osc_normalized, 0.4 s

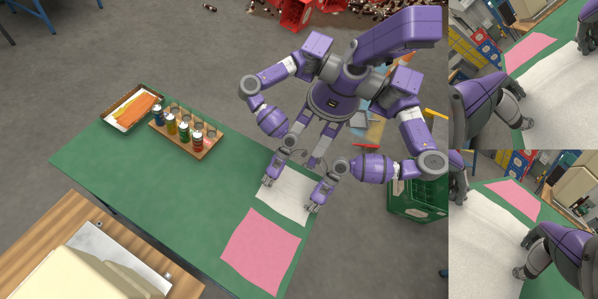R 509 -72 16, 0 0 -100, 100 -1 0, 50, tips 15 14 124, 21 79 125, 4 79 125, -12 80 122. L 508 122 16, 1 0 -100, -100 1 -1, 50, tips 14 -14 125, 21 -79 126, 4 -79 125, -12 -79 121. Base. Camera 1068 -64 1035, -48 -24 -85, -53 84 6

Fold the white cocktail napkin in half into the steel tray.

[0.001, 0.000, -0.027, 0.000, 0.000, 0.000, -0.03, 0.000, 0.000, 0.000, 0.000, 0.000, 0.000, 0.000, 0.000, 0.000, 0.000, 0.000, 0.000, 0.001, 0.000, -0.035, 0.000, 0.000, 0.000, -0.03, 0.000, 0.000, 0.000, 0.000, 0.000, 0.000, 0.000, 0.000, 0.000, 0.000, 0.000, 0.000, 0.000, 0.000, 0.000]
